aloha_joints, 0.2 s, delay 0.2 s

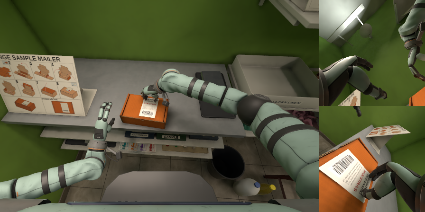R joints 58 20 -66 71 76 -51 -5, 508 44 964, 18 -3 -98, 30 95 2, 36, tips 13 15 104, 17 63 105, 3 64 105. L joints 6 51 -63 114 60 81 -78, 373 194 1045, 95 -14 -27, -27 1 -96, 70, tips 13 2 105, 18 -80 105, 4 -81 106. Torso joints 405. Base. Head 0 54. Camera 67 0 1527, 58 0 -82, 0 -100 0
[0.104, 0.895, -1.099, 1.990, 1.047, 1.417, -1.363, 0.87, 0.013, 0.002, 0.105, 0.018, -0.080, 0.105, 0.004, -0.081, 0.106, 1.014, 0.357, -1.147, 1.244, 1.319, -0.886, -0.084, 0.45, 0.013, 0.015, 0.104, 0.017, 0.063, 0.105, 0.003, 0.064, 0.105, 0.405, 0.000, 0.000, 0.000, 0.000, 0.949]

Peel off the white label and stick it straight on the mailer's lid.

[0.104, 0.895, -1.099, 1.990, 1.047, 1.417, -1.362, 0.87, 0.013, 0.002, 0.105, 0.018, -0.081, 0.105, 0.004, -0.081, 0.106, 1.021, 0.370, -1.147, 1.273, 1.316, -0.908, -0.049, 0.47, 0.015, 0.015, 0.105, 0.018, 0.067, 0.106, 0.004, 0.064, 0.105, 0.405, 0.000, 0.000, 0.000, 0.000, 0.949]
